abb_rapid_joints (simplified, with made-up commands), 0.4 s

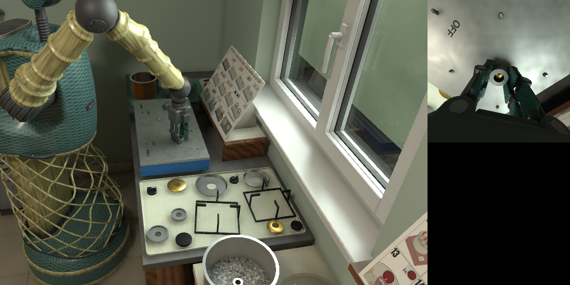R joints 139 8 38 119 -49 -40 102, 586 23 110, 1 0 -100, 55 83 0, 32. Torso joints 553. Base. Camera 982 -1243 1006, -16 81 -57, 97 23 5
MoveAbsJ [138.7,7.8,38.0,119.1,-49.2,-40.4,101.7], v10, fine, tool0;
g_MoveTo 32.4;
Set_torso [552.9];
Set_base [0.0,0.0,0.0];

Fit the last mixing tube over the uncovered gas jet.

g_MoveTo 43.2;
